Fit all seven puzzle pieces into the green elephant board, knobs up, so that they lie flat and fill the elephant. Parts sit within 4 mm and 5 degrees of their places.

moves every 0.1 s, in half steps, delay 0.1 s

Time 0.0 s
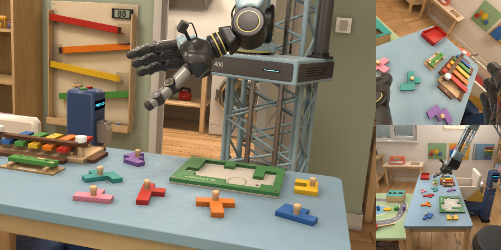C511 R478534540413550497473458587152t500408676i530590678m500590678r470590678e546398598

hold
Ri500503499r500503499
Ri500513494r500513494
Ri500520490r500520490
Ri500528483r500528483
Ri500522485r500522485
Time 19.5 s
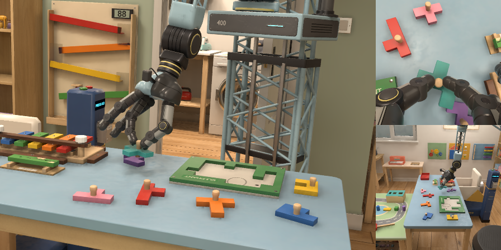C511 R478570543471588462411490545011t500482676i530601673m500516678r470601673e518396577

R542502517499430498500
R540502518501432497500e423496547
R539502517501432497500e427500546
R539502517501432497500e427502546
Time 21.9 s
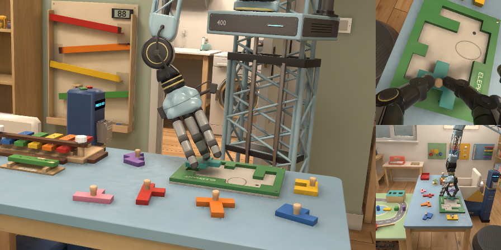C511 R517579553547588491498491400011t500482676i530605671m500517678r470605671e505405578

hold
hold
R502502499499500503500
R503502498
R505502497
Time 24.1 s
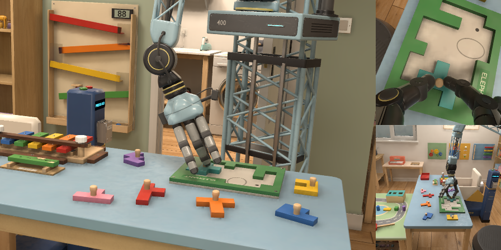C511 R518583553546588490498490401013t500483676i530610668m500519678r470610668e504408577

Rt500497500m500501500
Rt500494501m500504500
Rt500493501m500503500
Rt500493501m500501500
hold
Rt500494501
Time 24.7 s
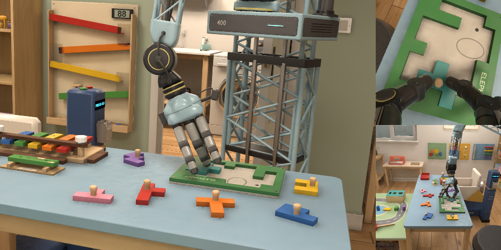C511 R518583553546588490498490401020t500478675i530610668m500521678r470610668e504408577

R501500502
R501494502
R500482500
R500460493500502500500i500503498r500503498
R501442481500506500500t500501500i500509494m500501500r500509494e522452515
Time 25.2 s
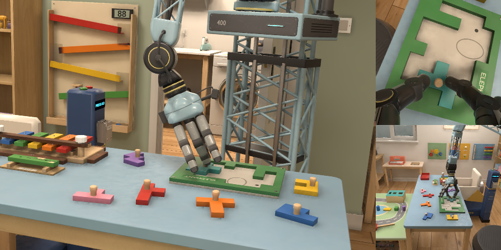C511 R518581553546588490498490401023t500474676i530610668m500521678r470610668e504407577

R504444454500514500500t500502500i500511492r500511492e527458510
R507460427502524499500i500510492r500510492e528476500
R509482396501534497500i500507494r500507494e531498487
R512494376499540498500e532512479
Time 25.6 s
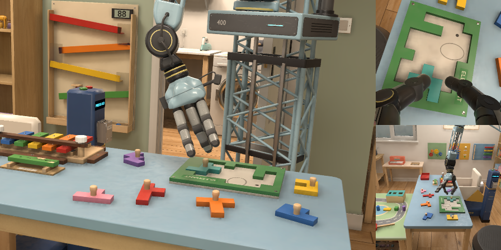C511 R518571544545588486489490401023t500475676i530620661m500522678r470620661e510399579

R510498369499542498500e532520475
R512498368499544498500e532520475
R511500374499542498500i500501499r500501499e529524474
R509502384498540501500
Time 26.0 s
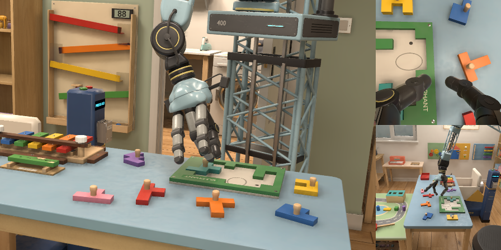C511 R520570518540588475461492408023t500476676i530624658m500522678r470624658e517403573

R506510411498530501500
R503516441498520501500
R501514469496510500500
R498510489
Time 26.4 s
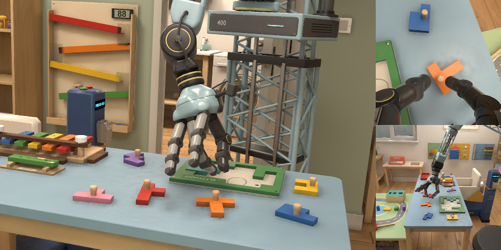C511 R522572499534588467442492419023t500476676i530624657m500522678r470624657e523408568

R500504500498502501500
R498502501
hold
hold
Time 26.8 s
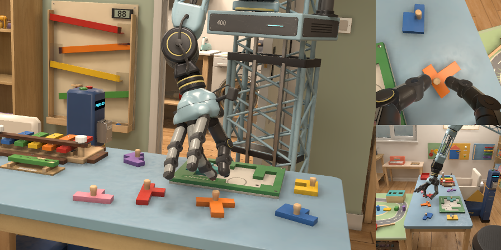C511 R522574498533588466441491420023t500476676i530624657m500522678r470624657e523409568

hold
hold
R500502500
R500506500
R500514500
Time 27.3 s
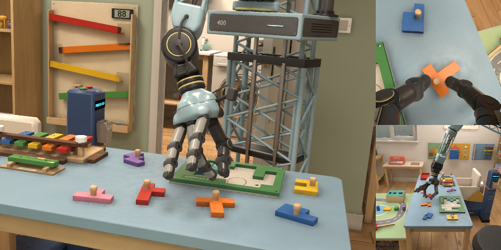C511 R521574498533588465441491420023t500476676i530624657m500522678r470624657e522409568

R499524498
R499532498
R500536500
R500532500
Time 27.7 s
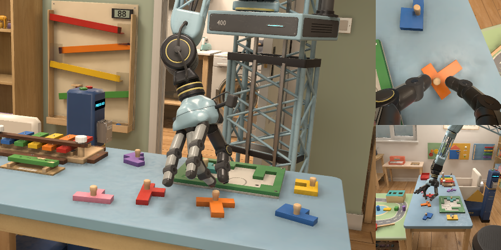C511 R521578498533588466441491420023t500476676i530624657m500522678r470624657e522413567

R500528500
R500520500
R500510500
hold
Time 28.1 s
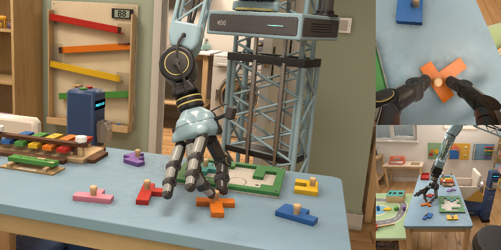C511 R521584497533588466441491420023t500476676i530624657m500522678r470624657e520418565

R500500500
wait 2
Rt500504500m500496500
Rt500505500m500495500
Rt500505500m500495500
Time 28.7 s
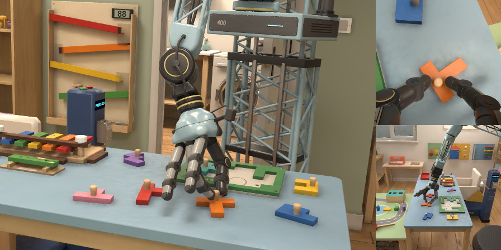C511 R521584497533588465441491420020t500477676i530624657m500520678r470624657e520418565

Rt500505500m500495500
Rt500505500m500495500
Rt500501499m500498499
Rt500503498i500497503m500494497r500497503
Rt500504498i500493506m500492496r500493506
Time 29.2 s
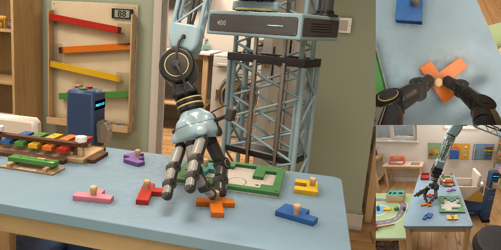C511 R521584497533588465441491420012t500481676i530624657m500517679r470624657e520418565

R500496500t500505498i500493506m500492497r500493506
R500488500i500492506r500492506
R501470502500502500500i500492506r500492506
R503446505500504500500i500492506r500492506e504452519
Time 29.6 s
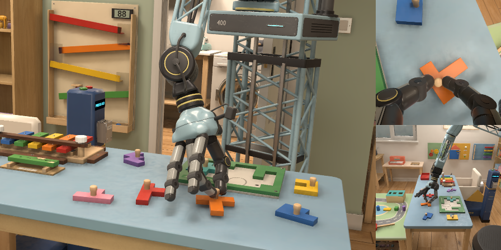C511 R521583497533588465441491420011t500481676i530616664m500516678r470616664e520418565

R507436512500514500500i500492505r500492505e502436527
R511442524500528500500i500492505r500492505e496434533
R517464529500536500500e484448532
R517482529500534500500i500493504r500493504
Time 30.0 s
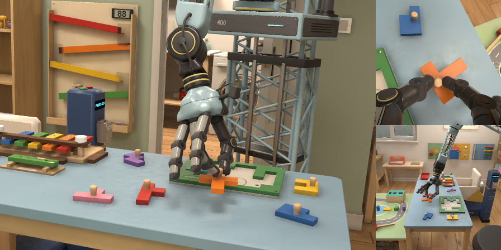C511 R523572500528588461430491429011t500481676i530606670m500516678r470606670e521406570

R516496528502530499500e515480505
R516500523502528499500e556484489
R518500524500528500500e583488480
R516500528500534500500e593490481
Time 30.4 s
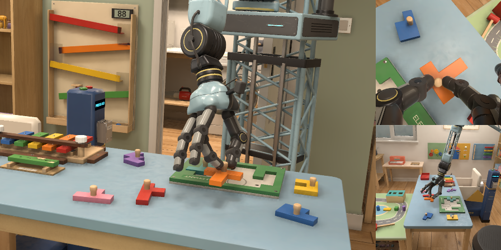C511 R526570506519588456416491446011t500481676i530601673m500516678r470601673e523400572

R518500531500538500500
R521500532500542500500
R524500537499546503500
R526500541499552503500
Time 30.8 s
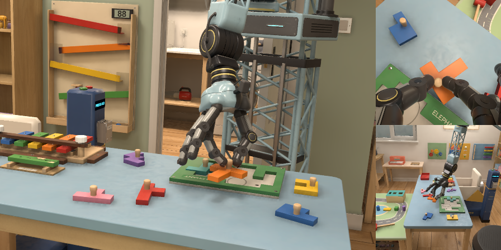C511 R529570512507588453405492470011t500481676i530601674m500516678r470601674e541398569

R528500544501556502500e636500496
R529500546500560500500
R531500547501562502500
R532500548501564502500
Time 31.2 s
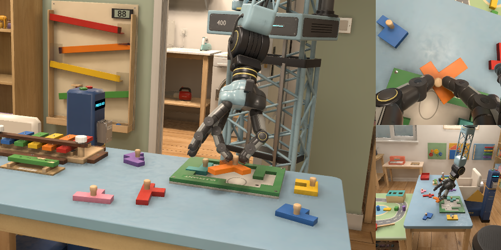C511 R534570521488588454401492510011t500481676i530601674m500516678r470601674e565397568

R535502549501564502500
R532502548501564502500
R531502547501564502500
R530508545501560502500
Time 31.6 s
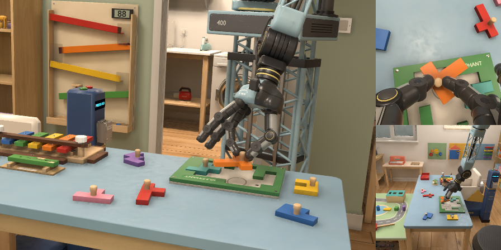C511 R540570531470588464415492552011t500481676i530601674m500516678r470601674e590399572

R528518541501554502500
R521532529501540502500
R514538517501526502500
R507532508501512502500
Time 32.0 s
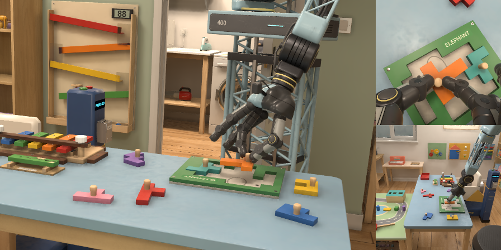C511 R545575538459588476437492577011t500481676i530601674m500516678r470601674e611406577

R502518503501504502500
hold
R500502500
hold
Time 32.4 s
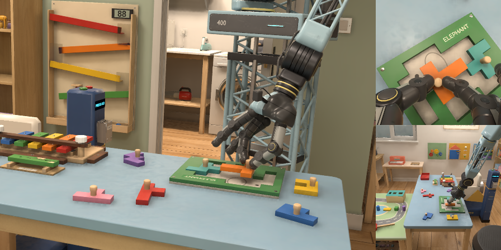C511 R545578539457588478440491579011t500481676i530601674m500516678r470601674e617412577

R500500500
hold
R497500499
hold
R496504498
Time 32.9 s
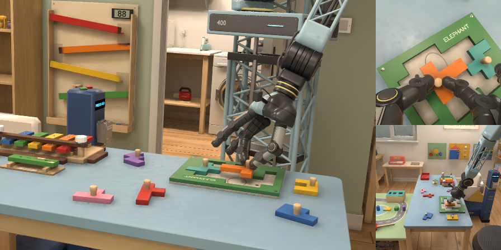C511 R545578539457588478439491579011t500481676i530601674m500516678r470601674e617412577

R495504499499500503500
R495506499
R497504499
R497506499
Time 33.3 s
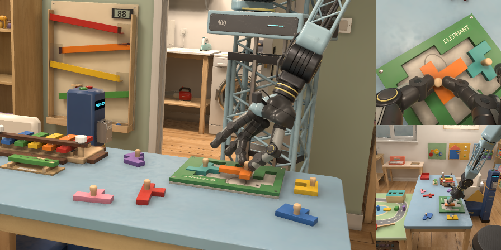C511 R544579538456587477440490579011t500481676i530601674m500516678r470601674e618413576

R498506501
R501508502
R501508502
R498510501
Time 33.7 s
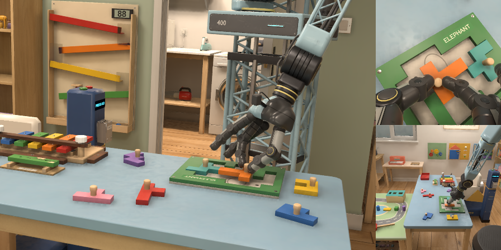C511 R544581539456587477440490579011t500481676i530601674m500516678r470601674e617415576

R500510500
R500508500
R500506500
hold
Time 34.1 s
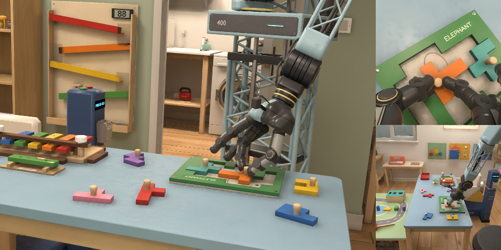C511 R544583539456587477440490579011t500481676i530601674m500516678r470601674e617416575

R500502500
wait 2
R500502500t500504499m500495499
Rt500501500m500498500
Rt500499500m500501500
hold
R500500500t500499500
Rt500499500m500501500
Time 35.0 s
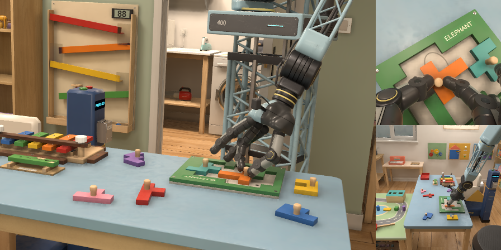C511 R544583539456587477440490579014t500480676i530601674m500517678r470601674e617417575

Rt500496500m500503500
Rt500496500
Rt500497500i500506497m500503500r500506497
R498498501i500515491r500514491
R498492501i500516490r500516489
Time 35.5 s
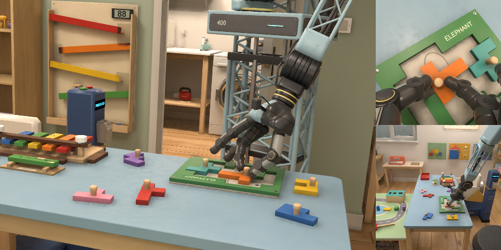C511 R544583538456587477440490579020t500477676i530602673m500520678r470602673e617417575

R498482501i500514490m500501500r500515489
R495462499500502500500i500510492r500511492
R486444492500504500500i500507494r500508494
R463444480500510500500i500505495
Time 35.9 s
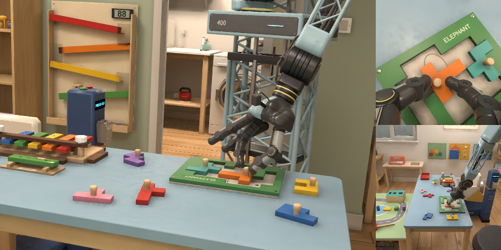C511 R544579538456587477440490579022t500476676i530619662m500521678r470620661e617414576

R438458469500518500500
R411478454500524500500r500501499
R394492443500528500500
R383498441502530499500
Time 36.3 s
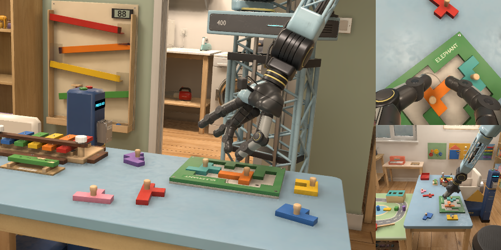C511 R532570533454587482449491585022t500476676i530624657m500522678r470624658e613410576

R382498439500532500500e448554454
R382498439500532500500e444556454
R383500441500530500500e445564456
R389502444499528498500e444566458
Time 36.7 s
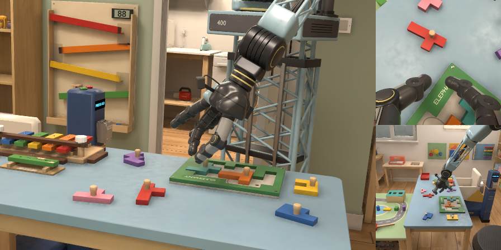C511 R509570520452587494469490595022t500476676i530624657m500522678r470625657e603421567

R401504448497526499500e445562465
R425510462498520501500
R452516477498512501500
R477514488
